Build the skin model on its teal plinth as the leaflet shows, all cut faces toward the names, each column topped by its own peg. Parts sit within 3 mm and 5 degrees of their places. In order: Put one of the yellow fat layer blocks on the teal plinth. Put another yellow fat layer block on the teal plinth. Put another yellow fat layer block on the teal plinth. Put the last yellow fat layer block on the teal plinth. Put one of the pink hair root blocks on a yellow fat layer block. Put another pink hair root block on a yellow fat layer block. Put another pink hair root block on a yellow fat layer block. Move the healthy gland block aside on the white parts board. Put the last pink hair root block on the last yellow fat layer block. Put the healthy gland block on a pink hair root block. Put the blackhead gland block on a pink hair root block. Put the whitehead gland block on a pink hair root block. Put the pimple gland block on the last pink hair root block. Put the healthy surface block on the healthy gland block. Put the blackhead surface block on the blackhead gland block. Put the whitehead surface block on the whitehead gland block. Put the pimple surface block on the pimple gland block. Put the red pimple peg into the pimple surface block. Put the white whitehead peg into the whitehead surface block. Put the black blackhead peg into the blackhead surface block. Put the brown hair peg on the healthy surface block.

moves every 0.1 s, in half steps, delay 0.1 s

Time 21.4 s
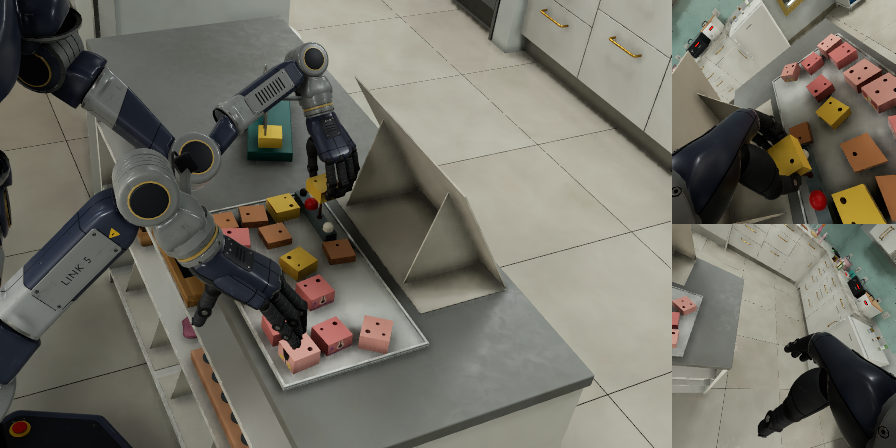C539 R488698447500600500600500499096t515488623i521606624m504606625r487607622l472604602e411696414 L515757604500600499444501583047t515485624i521423625m504423625r487423622l472426609e455731575

L463482601502464500500e509496535
L463480599500464500500
L465480599500462500500
L463480599500462500500t500484497i500508499
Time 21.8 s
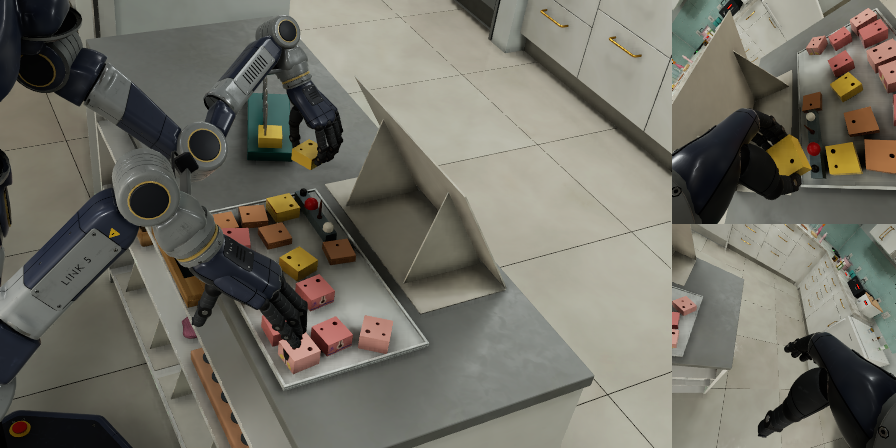C539 R488698447500600500600500499096t515488623i521606624m504606625r487607622l472604602e411696414 L508754622500600499425501566047t515485624i521423625m504423625r487423622l472426609e456731583

L463480599500464500500
L463482599500464500500e510484549
L465484599502464500500e508482549
L465486599502462502500e503484551
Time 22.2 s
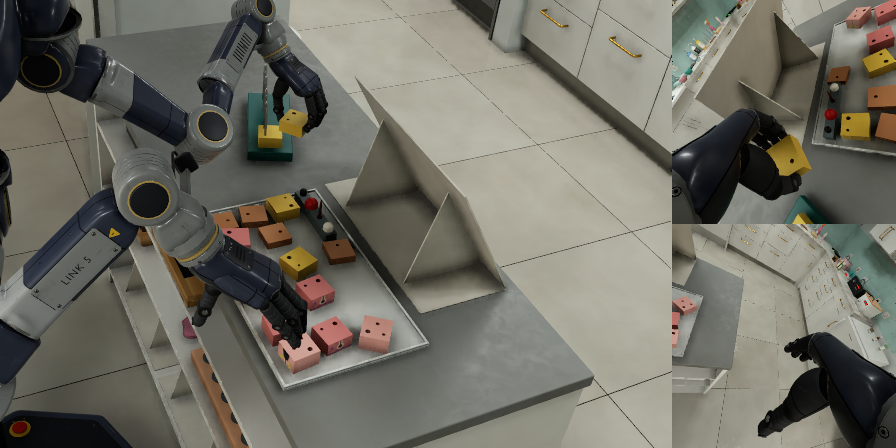C539 R488698447500600500600500499096t515488623i521606624m504606625r487607622l472604602e411696414 L500749647501600499408501539048t515485624i521423625m504423625r487423622l472426609e458728593

L463490599500462500500t500483498i500509499e501484552
L463494599500464500500
L463496599502464500500
L466498591502466500500
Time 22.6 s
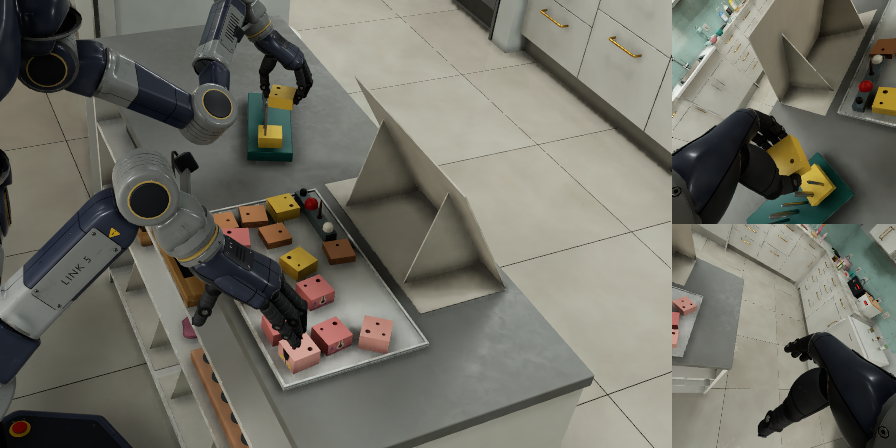C539 R488698447500600500600500499096t515488623i521606624m504606625r487607622l472604602e411696414 L492748668500600499401500513047t515485624i521423625m504423625r487423622l472426609e459725605

L471506578500470500500
L479510552500478500500t500484498i500508499
L490512523
L495510506
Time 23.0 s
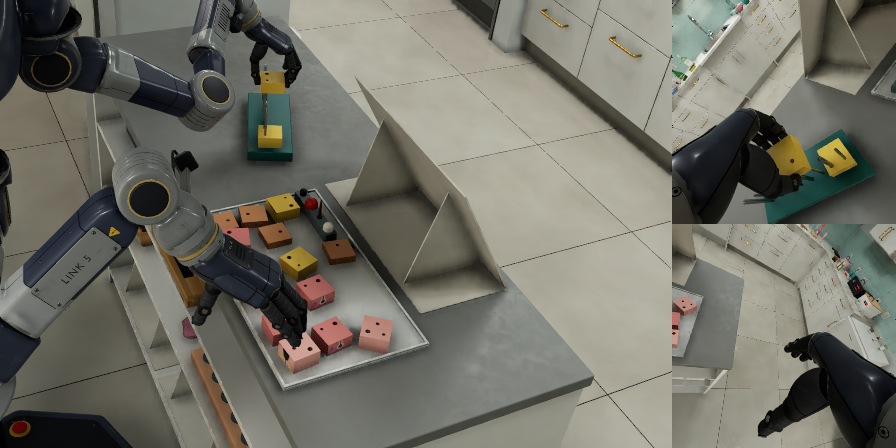C539 R488698447500600500600500499096t515488623i521606624m504606625r487607622l472604602e411696414 L487749683500600499400500493048t515485625i521423625m504423625r487423622l472426609e457724615

L498504500t500485498i500507499m500504499
hold
Lt500486498
Lt500485498
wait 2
L498498498
hold
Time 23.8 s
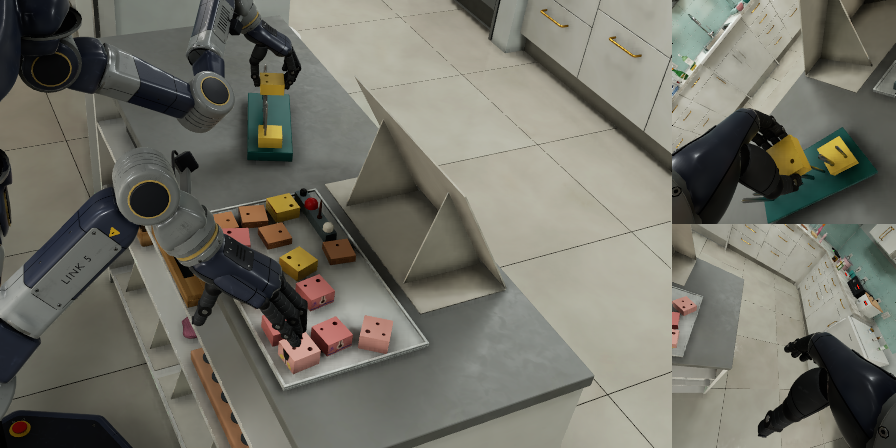C539 R488698447500600500600500499096t515488623i521606624m504606625r487607622l472604602e412696414 L487750683500600500400500493048t515485625i521423625m504423625r487423622l472426609e456724615

hold
hold
L498504500500502498500e502496496
L498510498500506498500
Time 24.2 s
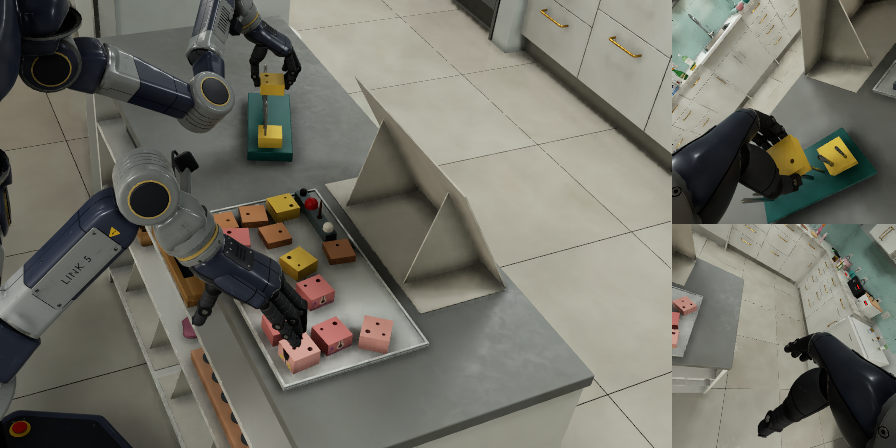C539 R488698447500600500600500499096t515488623i521606624m504606625r487607622l472604602e411696414 L487750683500600500400500493048t515485625i521423625m504423625r487423622l472426609e456724614

L498514498
L496518500
L498528502
L498542500
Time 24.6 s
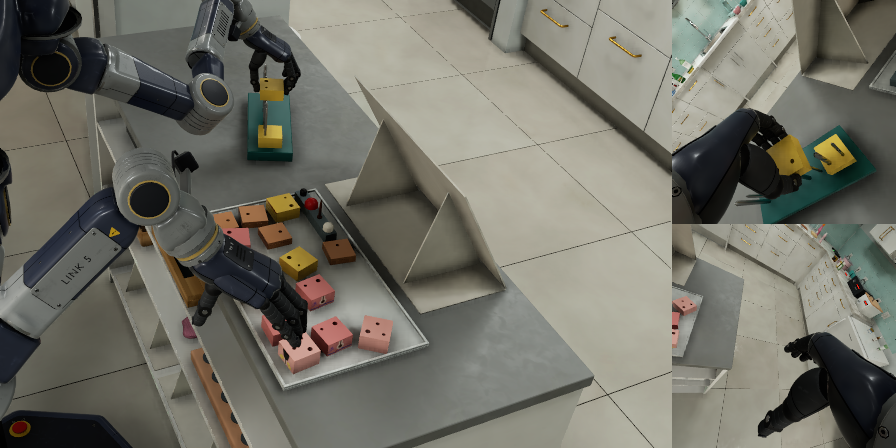C539 R488698447500600500600500499096t515488623i521606624m504606625r487607622l472604602e411696414 L487754683501600500400501496048t515485625i521423625m504423625r487423622l472426609e456725614

L498558500
L498566500
L498566500
L498560500e491520491
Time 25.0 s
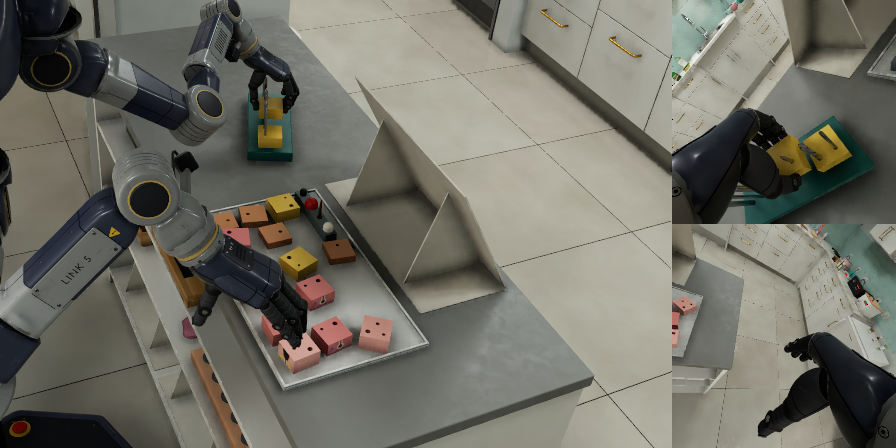C539 R488698447500600500600500499096t515488623i521606624m504606625r487607622l472604602e411696414 L487767683501600499400501496048t515485625i521423625m504422625r487423622l472426609e453731613

L498544500
L498526500
hold
L498502500
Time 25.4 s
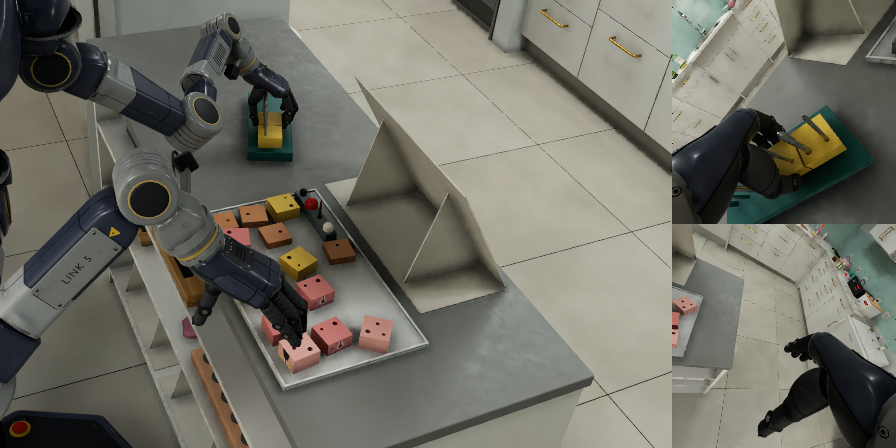C539 R488698447500600500600500499096t515488623i521606624m504606625r487607622l472604602e411696414 L487776683501600500400501496048t515485625i521423625m504423625r487423622l472426609e451734611

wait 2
L498500500t500488498i500506499m500503499
Lt500496500i500502500m500501500r500501500
L498498500t500501500i500499500m500499500r500499500l500499500
Lt500502500i500498500m500498500r500498500l500497500
L498496500t500503500i500497500m500497500r500496500l500496500
Lt500504500i500496500m500496500r500495500l500495500
L498496500t500507500i500493500m500493500r500492500l501490500
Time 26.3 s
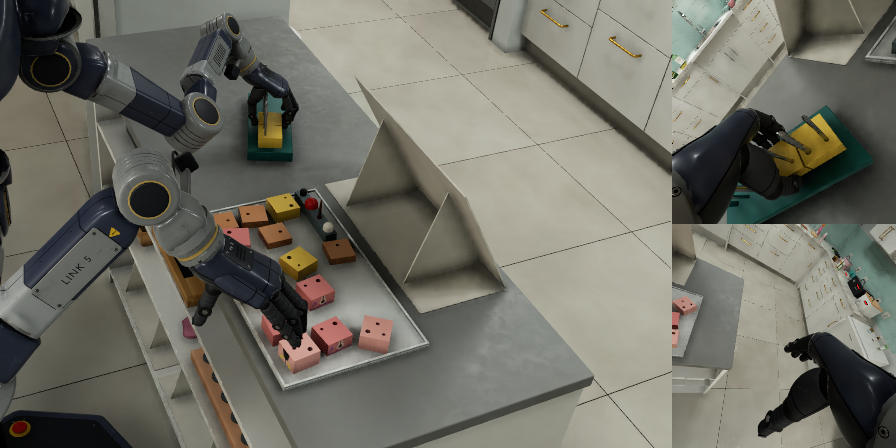C539 R488698447500600500600500499096t515488623i521606624m504606625r487607622l472604602e412696414 L487776683501600500400501496053t515488625i521420625m504420625r487421622l472423609e451734611

L498492500t500505500
L498472500
L498446500
L498416500l500499500
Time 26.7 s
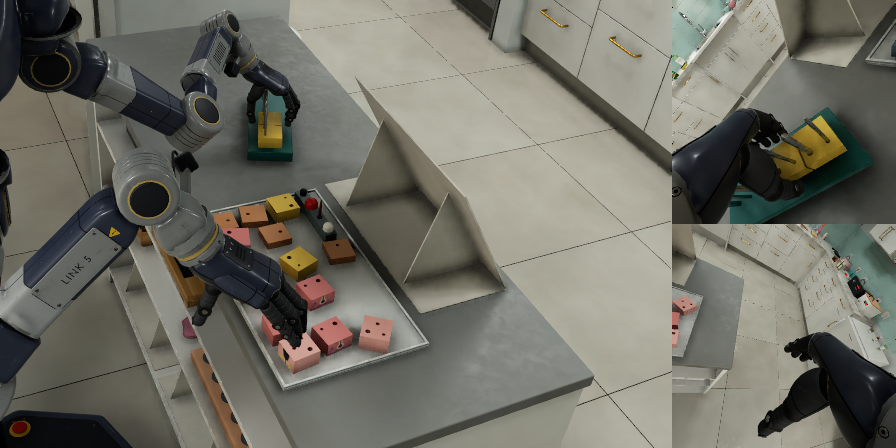C539 R488698447500600500600500499096t515488623i521606624m504606625r487607622l472604602e412696414 L487773683501600500400501496065t515493625i521414625m504414625r487413622l473413609e452733611

L499400494i500499500m500499500r500499500l500497500e524458506
L506418460500492500500e525474470
L513448423500486500500e521500428
L517476399500482502500e509518400
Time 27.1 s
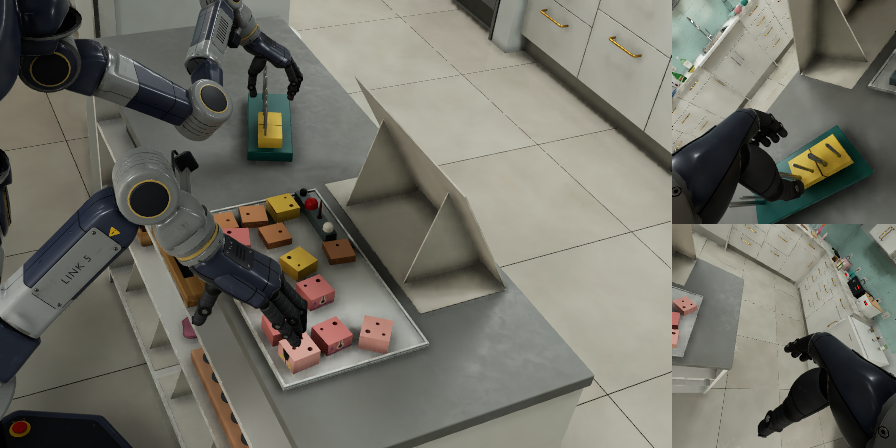C539 R488698447500600500600500499096t515488623i521606624m504606625r487607622l472604602e412696414 L487756681501600500400501495066t515494625i521413625m504413625r487412622l473411609e456727610

L518494389498480502500e496528389
L518504389498478500500e483532384
L518508391500478500500e470532387
L518514391500480500500e456532390
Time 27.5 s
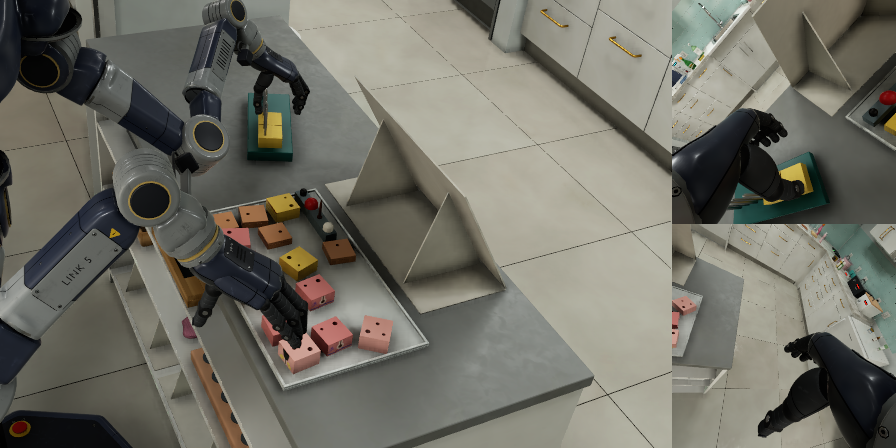C539 R488698447500600500600500499096t515488623i521606624m504606625r487607622l472604602e412696414 L492752656501600500402501478066t515494625i521413625m504413625r487412622l473410609e456733586

L518520391498480502500e445530397
L518522391498480502500e436528404
L520524391500480500500e428526413
L520524391500480500500e425522423
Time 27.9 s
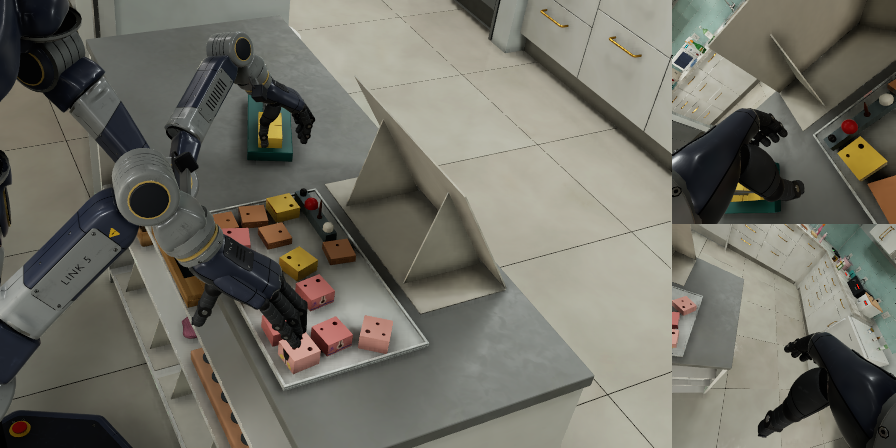C539 R488698447500600500600500499096t515488623i521606624m504606625r487607622l472604602e412696414 L496756632500600500407500463066t515494625i521413625m504413625r487412622l473410609e444739564

L518524391498480500500e426514433
L518522393498480500500
L520522393500478502500
L520524391500478502500
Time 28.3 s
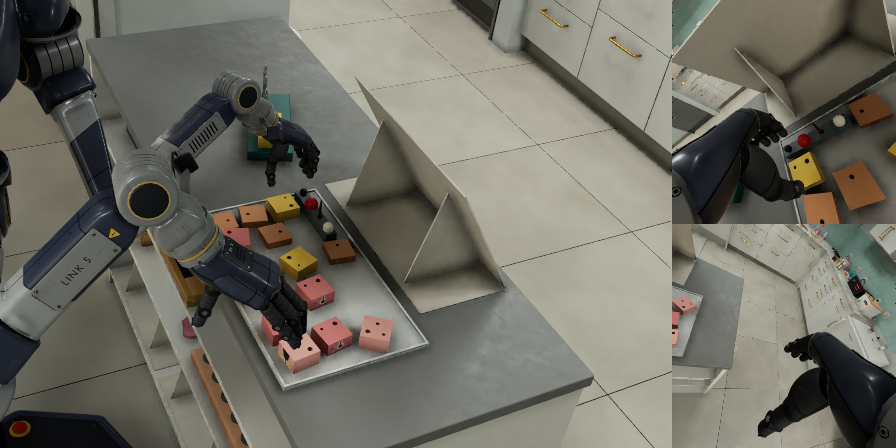C539 R488698447500600500600500499096t515488623i521606624m504606625r487607622l472604602e412696414 L500761608501600500414501449066t515494625i521413625m504413625r487412622l473410609e427743549

L518524391500480500500
L518524393498480500500e463490468
L518522395498480500500e477482470
L516518413500482500500
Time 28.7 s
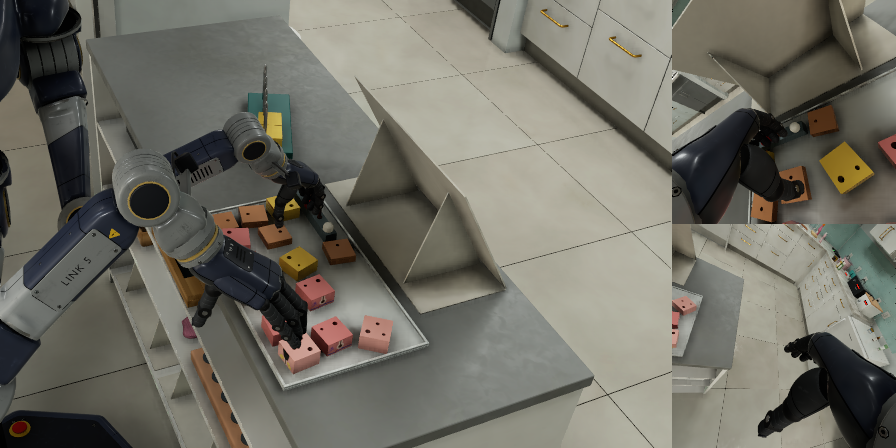C539 R488698447500600500600500499096t515488623i521606624m504606625r487607622l472604602e412696414 L505767585500600500423500436066t515494625i521413625m504413625r487412622l473410609e416743541

L512512439500486500500
L505506470
L499502492
hold
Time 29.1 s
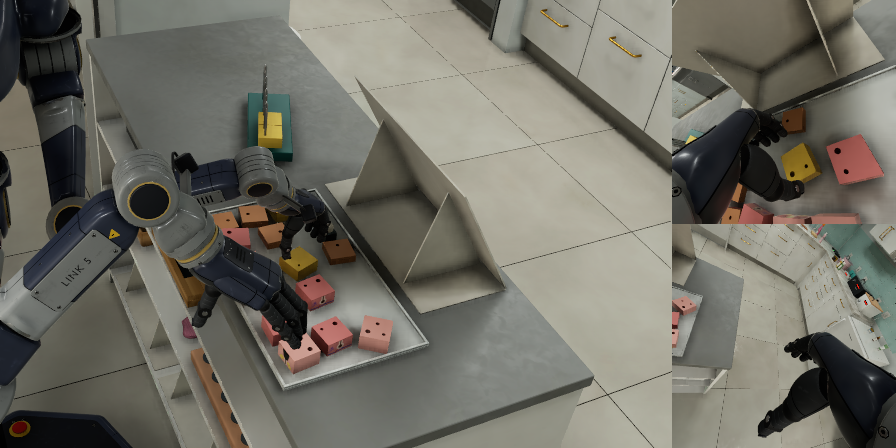C539 R488698447500600500600500499096t515488623i521606624m504606625r487607622l472604602e412696414 L507770570500600501430500429066t515494625i521413625m504413625r487412622l473410609e414741538

hold
hold
hold
hold
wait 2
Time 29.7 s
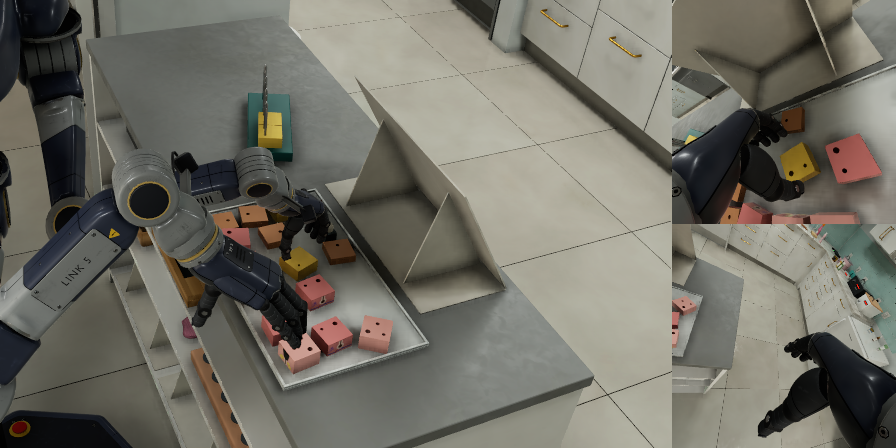C539 R488698447500600500600500499096t515488623i521606624m504606625r487607622l472604602e412696414 L507770570500600500429500429066t515494625i521413625m504413625r487412622l473410609e414741538

L500498504e503508510
Le505526529
Le508538545
Le510540549
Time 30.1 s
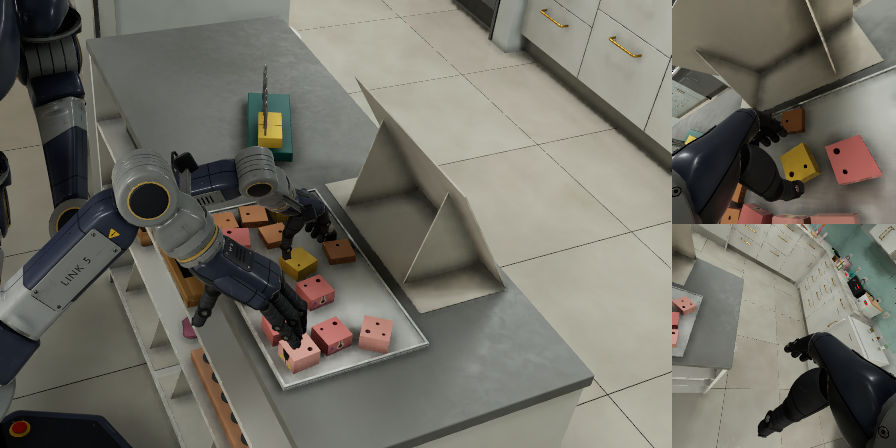C539 R488698447500600500600500499096t515488623i521606624m504606625r487607622l472604602e412696414 L508770570500600500429500429066t515494625i521413625m504413625r487412622l473410609e415743541

Le512536549
L498500502e512532549
Le514526547
Le514522545
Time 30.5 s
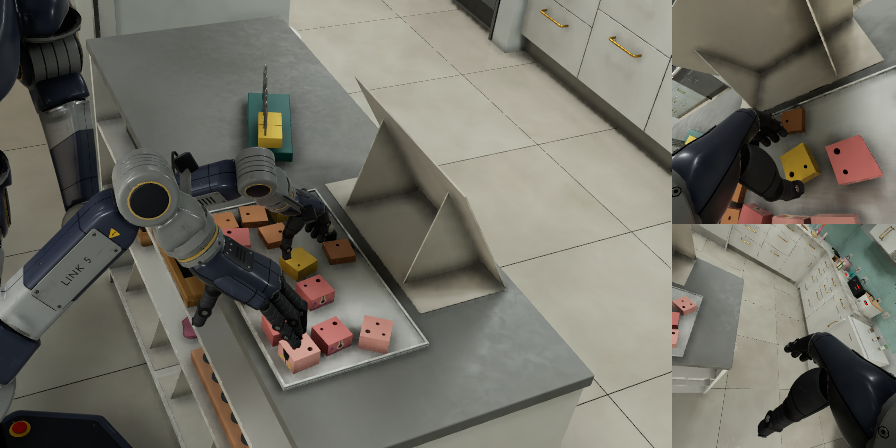C539 R488698447500600500600500499096t515488623i521606624m504606625r487607622l472604602e412696414 L508770570500600500430500429066t515494625i521413625m504413625r487412622l473410609e417751552

Le514520545
Le514516545
Le514514543
Le513510537
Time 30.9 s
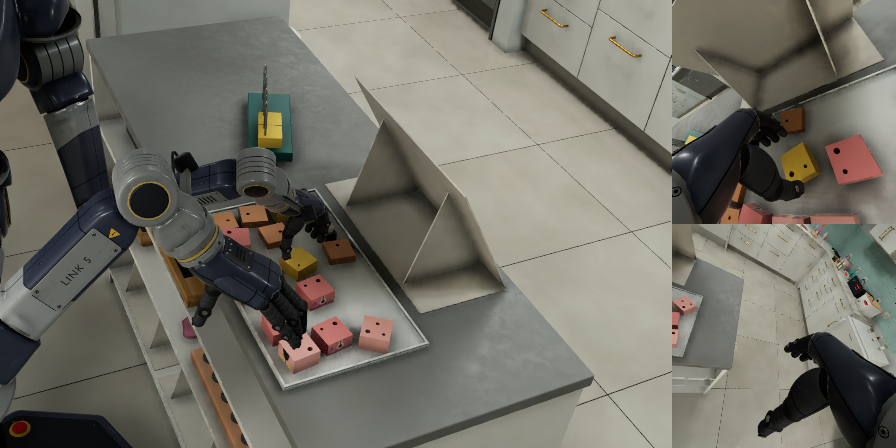C539 R488698447500600500600500499096t515488623i521606624m504606625r487607622l472604602e412696414 L508770570500600500429500429066t515494625i521413625m504413625r487412622l473410609e420756562

L498500502
hold
hold
hold
L498520504
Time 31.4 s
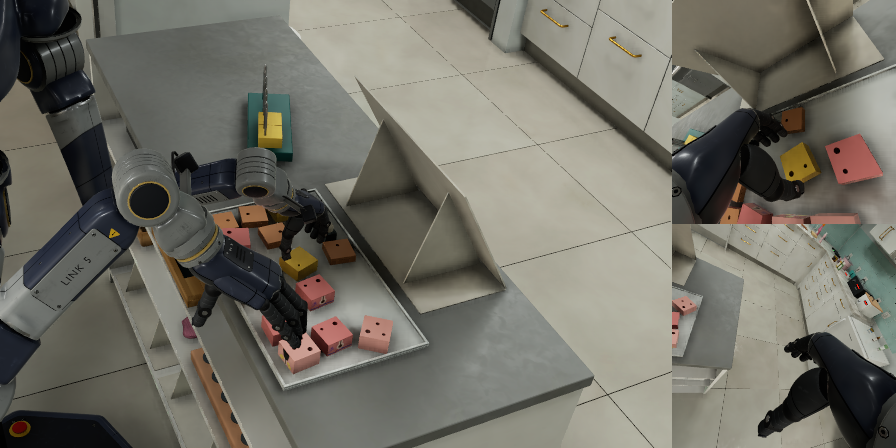C539 R488698447500600500600500499096t515488623i521606624m504606625r487607622l472604602e412696414 L507770570500600500430500429066t515494625i521413625m504413625r487412622l473410609e421757567

L496540504498500498500t500496500i500504500m500504500r500504500l500504500
L496550504t500489500i500511500m500511500r500512500l500511500
L498544504t500499500i500501500m500501500r500506500l500505500
L498526502t501492500i500504500m500502500r500505500l499504500
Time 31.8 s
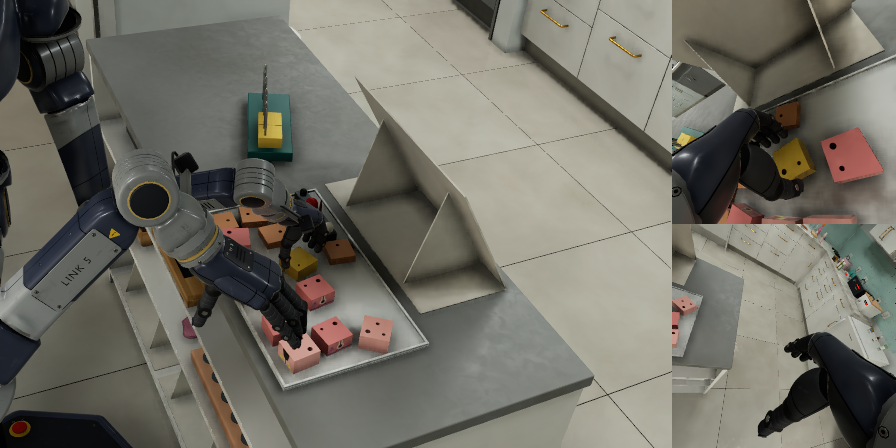C539 R488698447500600500600500499096t515488623i521606624m504606625r487607622l472604602e412696414 L507777571500600500429500429058t515490625i521417625m504417625r487417622l473416609e418759569

R498498502 Lt500499500i500504500m500504500r500503500l500503500
L498500502t500497500i500505500m500505500
Lt500502500i499500500m500505500r500501500l500502500
Lt501487498i500504499m500501499r500502499l500502500
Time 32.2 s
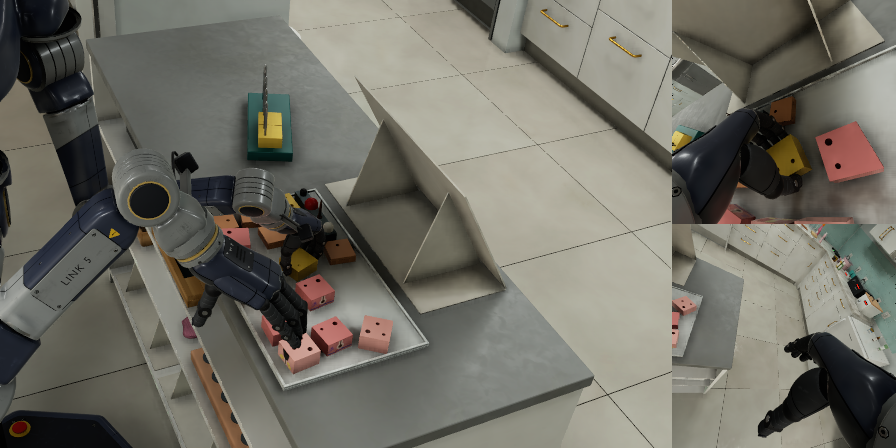C539 R488698447500600500600500499096t515488623i521606624m504606625r487607622l472604602e412696414 L507781571501600500429500429050t515487625i521422626m504422625r487422622l473421609e417760570

Lt501475495i500512498m500503499r501503499
L498496502t502467491i500516497m500506498r501505499
L498478502t501471493
L497458506i499517497m500509498r500505499l500503500
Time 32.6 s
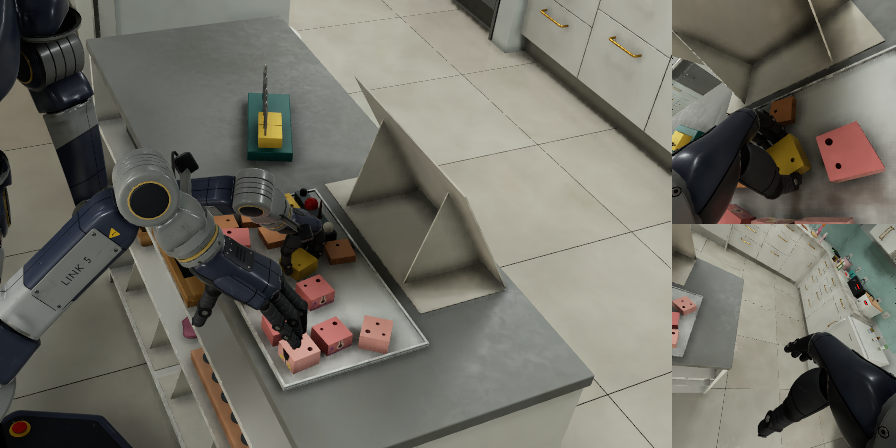C539 R488698447500600500600500499096t515488623i521606624m504606625r487607622l472604602e412696414 L507781571500600499429500429047t516483624i521422625m504422625r488422622l473423609e417760570

L496440526500504500500t500475495i499516498m501508499r500504499
L489430549500510500500t500478496i500513498m501507499
L485438577500514500500t500481497i500511499m501505500r500503500
L483452593500516500500t499485498i500509499m500504500r500502500
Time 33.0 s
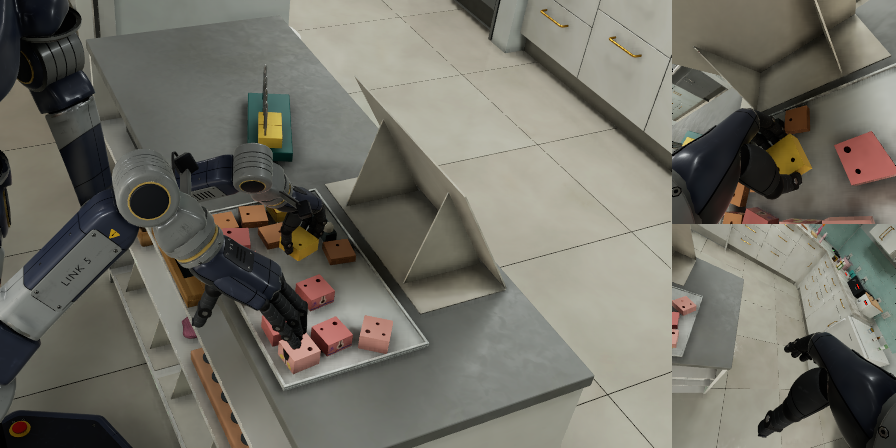C539 R488698447500600500600500499096t515488623i521606624m504606625r487607622l472604602e412696414 L507771574501600500428500431047t516484624i521422625m504422625r487423621l473426609e420759569

L481462601500516500500t499487498i500508499m500503499
L481466603500516500500t499489498i500507499m500503499
L481470603500516500500t500490498i500506499
L481472603500516500500t500488498i500507499
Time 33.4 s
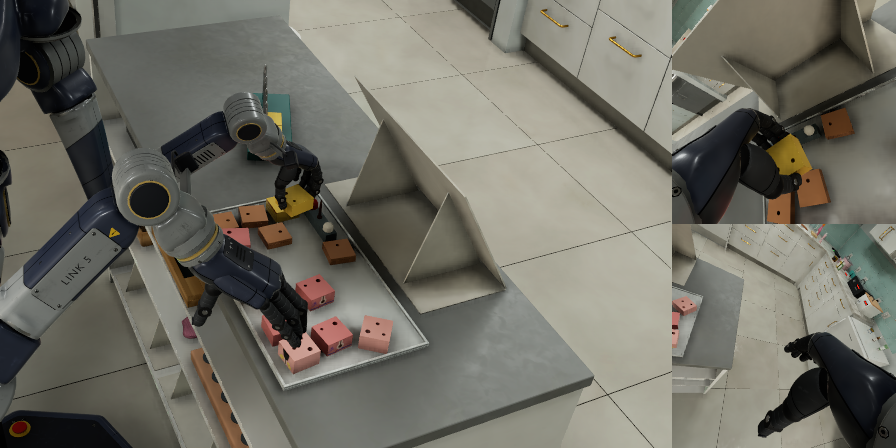C539 R488698447500600500600500499096t515488623i521606624m504606625r487607622l472604602e412696414 L503760597500600499419500441048t515485624i521422625m504422625r487422622l473426609e422759575

L480476605502516500500t500483498i499509499m500504499
L480478607502518500500t501479497i499511499m500505499r500503500
L480478605500518500500t501479496
L478476604500516500500
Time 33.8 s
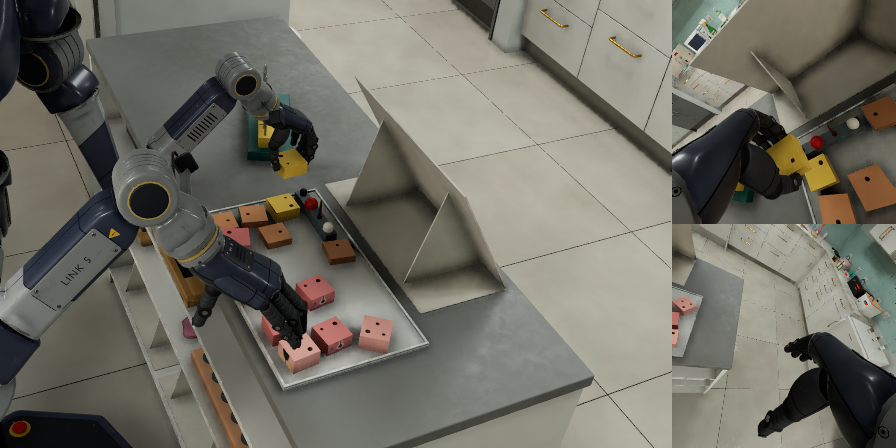C539 R488698447500600500600500499096t515488623i521606624m504606625r487607622l472604602e412696414 L499755619500600500412500452047t515484624i521422625m504422625r487422622l473426609e428758581

L480476605500516500500t500482497i500511498
L480478605500516498500t500484497i500510498
L480482605500516498500t500486498m500504499
L480486605500518500500i500509499
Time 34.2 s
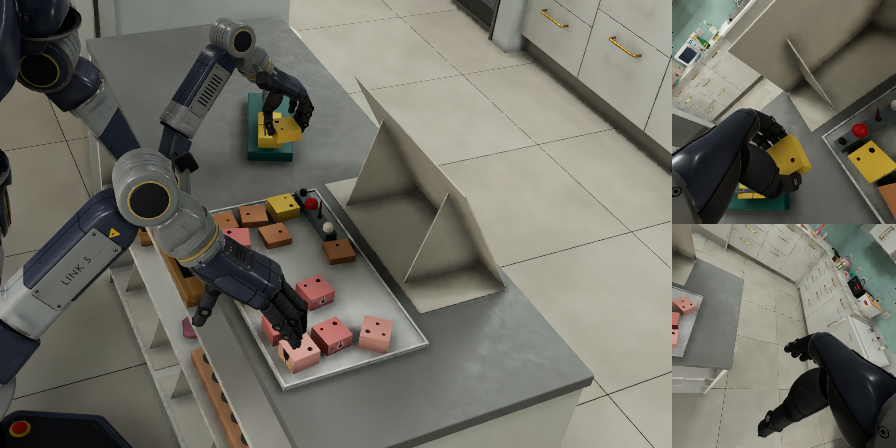C539 R488698447500600500600500499096t515488623i521606624m504606625r487607622l472604602e412696414 L496750639500600499408500462047t516484624i521422626m504422625r487422622l473426609e438752592

L478490606500518500500
L478492606502516500500t500484497e524460570
L478494606502516498500e520458572
L480496605500516498500
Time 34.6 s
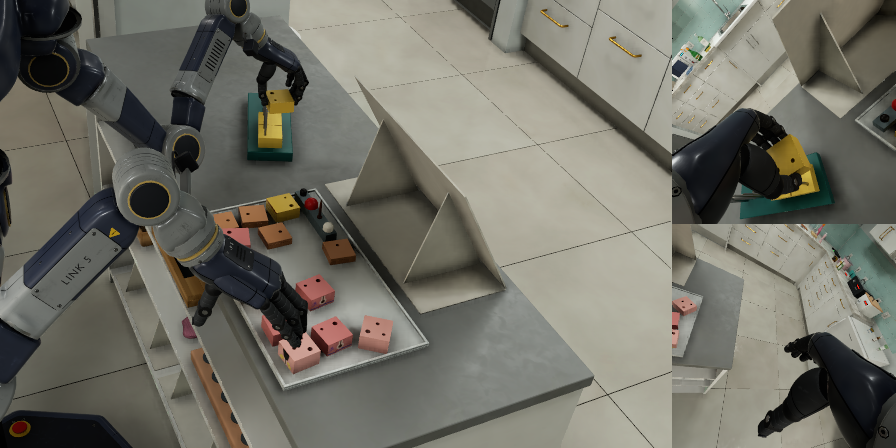C539 R488698447500600500600500499096t515488623i521606624m504606625r487607622l472604602e412696414 L491748665500600499403500475048t516485624i521422625m504422625r487423622l473426609e444744608

L480496605500516500500
L481496603502514500500t500483497i500510498
L482504587502514498500
L486510567502512498500
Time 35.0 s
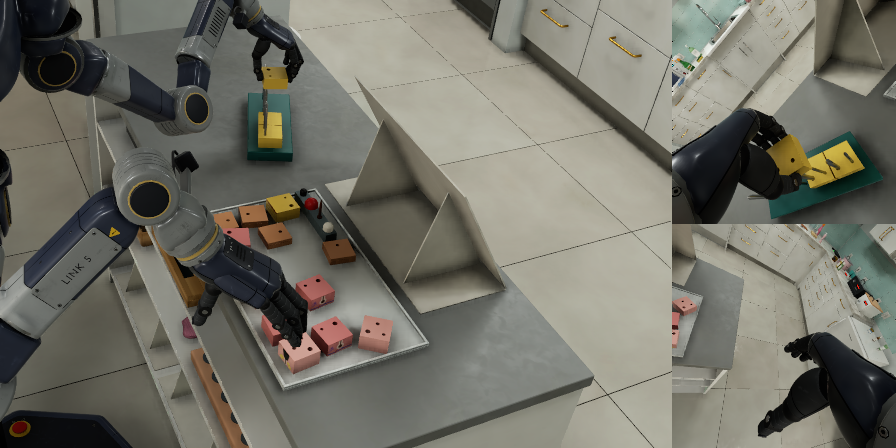C539 R488698447500600500600500499096t515488623i521606624m504606625r487607622l472604602e412696414 L488747688500600499401500488047t516484624i521422625m504422625r487423622l473426609e445734626

L491512537t500482497i500510499m501505499r501503499
L495512512t500481497
Li500511499
L500500498500500500500m500505499
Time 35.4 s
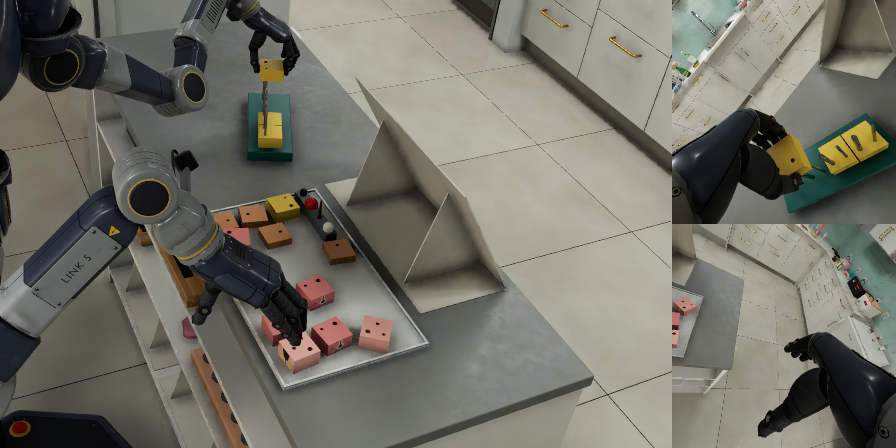C539 R488697448500600500600500499096t515488623i521606624m504606625r487607622l472604602e412696414 L486750697500600500400500493047t516484624i521422625m504422625r488423622l473426609e442731633

Lt500482497i499510498
hold
Lt500483497m500504499r500502500
Li500509499
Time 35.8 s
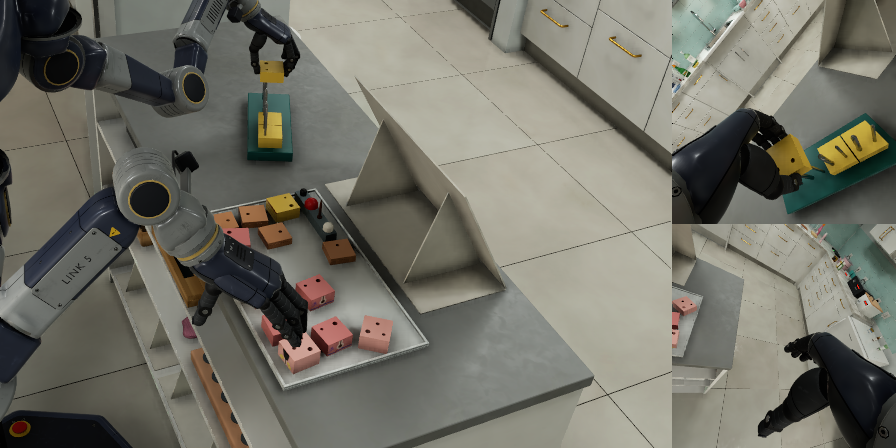C539 R488698447500600500600500499096t515488623i521606624m504606625r487607622l472604602e412696414 L486750697500600499400500493047t516484624i521423625m504422625r488423621l473426609e442731633

L496498498
Lt500482497i500510499r500503500
L498498498
hold
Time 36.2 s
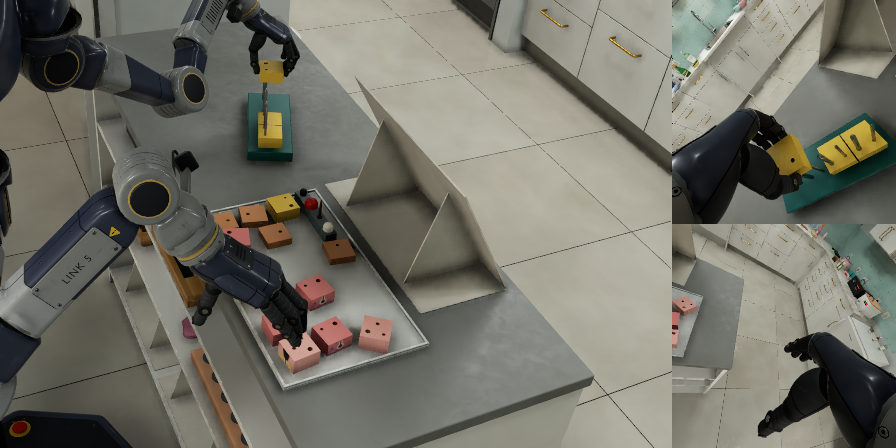C539 R488698447500600500600500499096t515488623i521606624m504606625r487607622l472604602e412696414 L486750697500600499400500493047t516484624i521422625m504422625r488422622l473426609e442731633

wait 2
L498502500500504500500
L498508500500508498500
L498512500
L498516500
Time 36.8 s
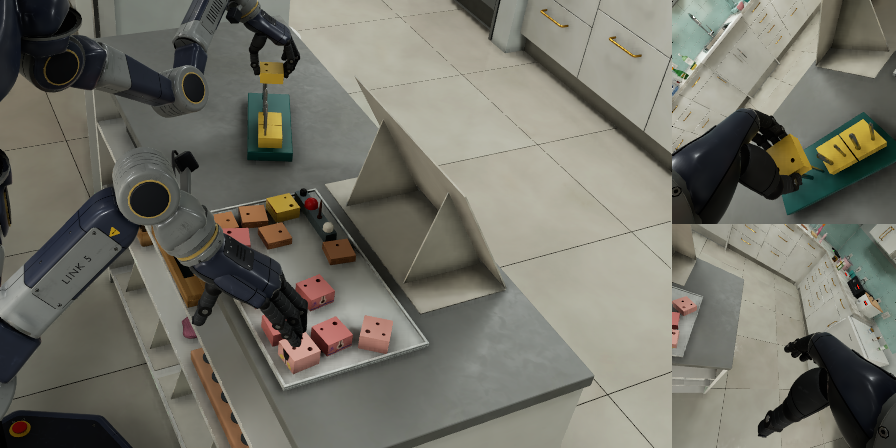C539 R488698447500600500600500499096t515488623i521606624m504606625r487607622l472604602e412696414 L486751697500600500400500496047t516484624i521422625m504422625r487423622l473426609e442731633

L498530498
L498546498
L498560500
L498564500
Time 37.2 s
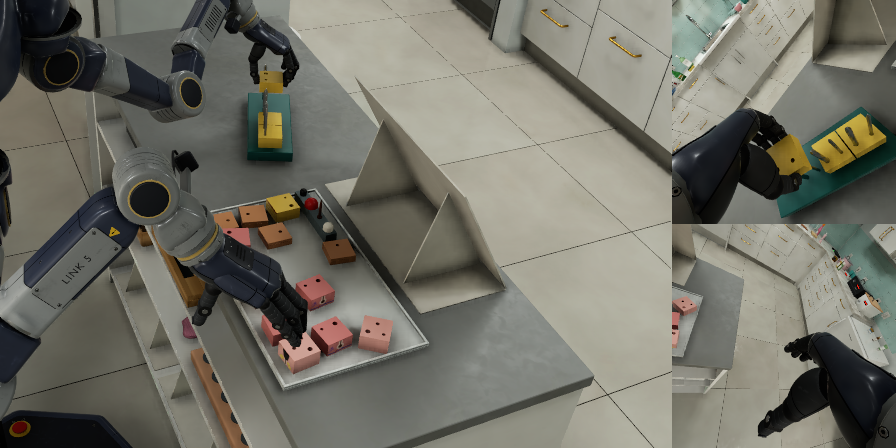C539 R488698447500600500600500499096t515488623i521606624m504606625r487607622l472604602e412696414 L486758697501600500400501497047t516484624i521422625m504422625r487423622l473426609e440734632

L498564500
L496560498
L496542498500500500500
L498524500
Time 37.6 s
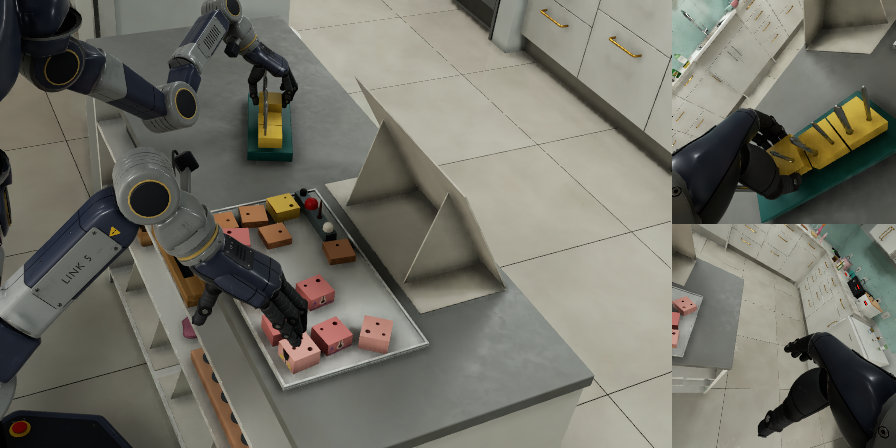C539 R488698447500600500600500499096t515488623i521606624m504606625r487607622l472604602e412696414 L486772697501600499400501497047t516484624i521422625m504422625r487423622l473426609e438739629

L498510500
hold
hold
Lt500487498i500508499m500504499
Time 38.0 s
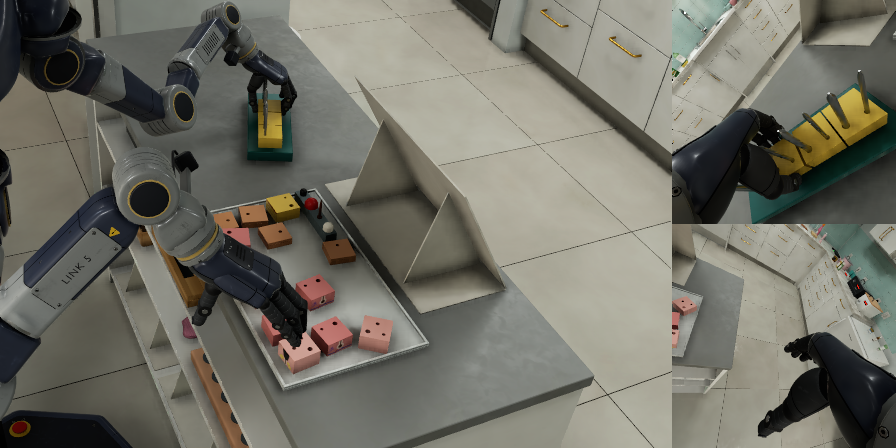C539 R488698447500600500600500499096t515488623i521606624m504606625r487607622l472604602e412696414 L486776697501600499400501497048t516485624i521422625m504422625r487422622l473426609e437740629

L498498500t500496500i500503500m500501500r500501500
L498496500t500501500i500499500m500499500r500499500l500499500
Lt500502500i500498500m500498500r500498500l500497500
L498496500t500503500i500497500m500496500r500496500l500496500
L498494500t500504500i500496500m500496500r500495500l500495500
Lt500507500i500493500m500494500r500492500l501490500
L498492498m500495500
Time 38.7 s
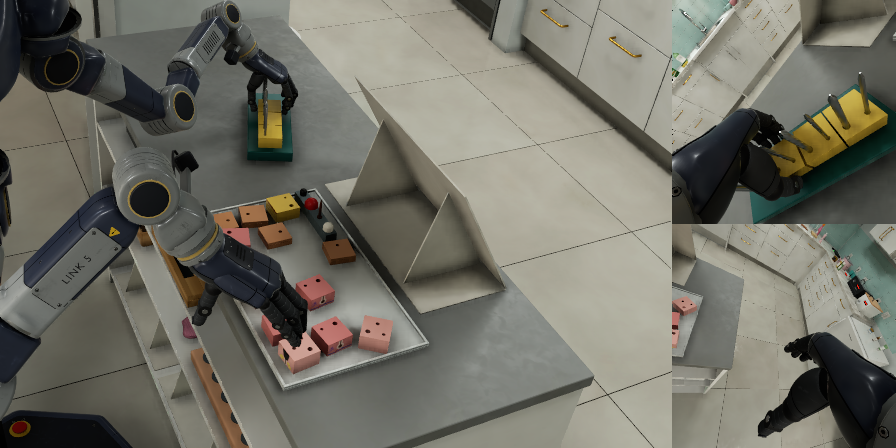C539 R488698447500600500600500499096t515488623i521606624m504606625r487607622l472604602e412696414 L486775697501600499400501497057t516489624i521418626m504417625r487417622l473421609e437740629

L498474498i500497500
L498450500t500501500l500499500e516480505
L498422500l499498500
L498404496500502500500i500499500m500499500l499497500
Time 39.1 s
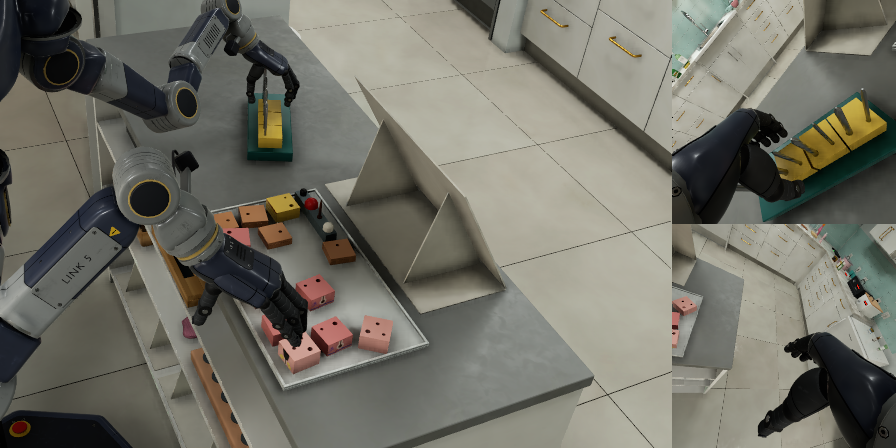C539 R488698447500600500600500499096t515488623i521606624m504606625r487607622l472604602e412696414 L486768697501600499400501497066t515494624i521413626m504413625r487413622l473413609e438738630

L500416476500510500500
L504442454500518500500
L507470428500526500500
L510490411500534500500
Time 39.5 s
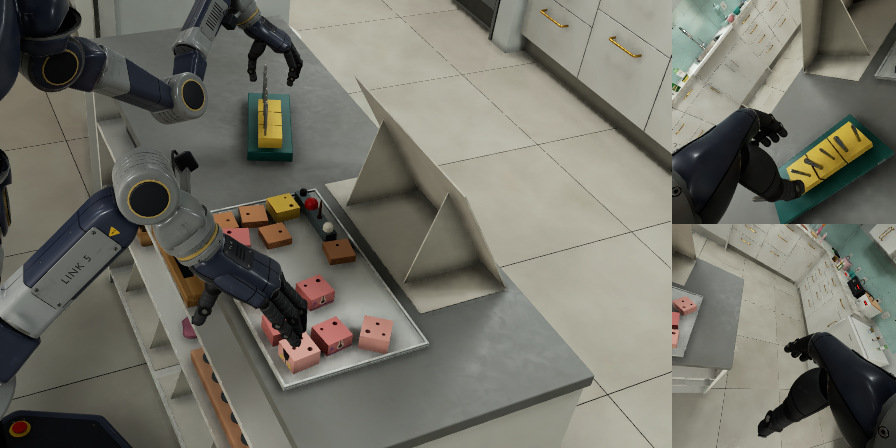C539 R488698447500600500600500499096t515488623i521606624m504606625r487607622l472604602e412696414 L487752690501600500400501506066t515494624i521413626m504413625r487413622l472411609e442733630

L511500403498536502500
L511502401498536502500
L509502400498538500500
L509502402500538500500e493528465
